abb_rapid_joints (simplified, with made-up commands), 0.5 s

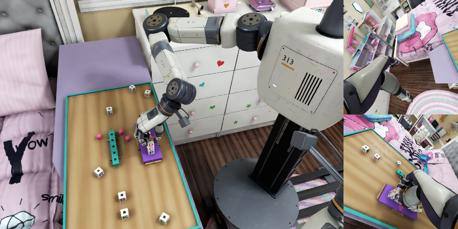R joints 71 62 -89 130 35 -88 96, 479 -259 841, 2 -2 -100, 91 -41 3, 18, tips 15 30 124, 21 63 125, 4 63 125, -13 57 121, -28 60 110. L joints 85 50 -54 105 65 -98 45, 575 244 1093, 0 0 -100, -100 0 0, 96, tips 15 12 123, 21 -106 124, 4 -106 125, -13 -107 122, -28 -104 102. Torso joints 628. Base. Camera 779 212 1546, -45 -53 -72, -77 64 1
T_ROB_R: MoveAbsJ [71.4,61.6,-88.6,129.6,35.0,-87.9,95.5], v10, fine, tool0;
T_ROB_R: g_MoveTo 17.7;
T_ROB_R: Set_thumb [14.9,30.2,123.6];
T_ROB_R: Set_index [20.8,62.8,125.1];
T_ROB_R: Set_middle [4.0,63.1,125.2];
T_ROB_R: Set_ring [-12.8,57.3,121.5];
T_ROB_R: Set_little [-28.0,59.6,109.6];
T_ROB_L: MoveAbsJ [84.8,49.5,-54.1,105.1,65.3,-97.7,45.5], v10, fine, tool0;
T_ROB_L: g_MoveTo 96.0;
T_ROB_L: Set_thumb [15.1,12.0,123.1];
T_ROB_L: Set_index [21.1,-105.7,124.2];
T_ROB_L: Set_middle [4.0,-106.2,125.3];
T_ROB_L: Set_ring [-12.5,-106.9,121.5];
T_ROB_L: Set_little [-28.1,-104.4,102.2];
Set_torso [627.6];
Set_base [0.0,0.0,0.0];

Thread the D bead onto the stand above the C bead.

T_ROB_R: MoveAbsJ [73.5,62.1,-86.7,130.5,38.2,-89.5,93.8], v40, fine, tool0;
T_ROB_R: g_MoveTo 40.8;
T_ROB_R: Set_thumb [14.5,18.5,123.9];
T_ROB_R: Set_index [20.9,75.6,125.4];
T_ROB_R: Set_middle [4.0,75.8,125.4];
T_ROB_R: Set_ring [-12.8,74.6,121.5];
T_ROB_R: Set_little [-28.0,74.0,109.6];
T_ROB_L: MoveAbsJ [84.8,49.6,-54.1,105.2,65.3,-97.7,45.5], v10, fine, tool0;
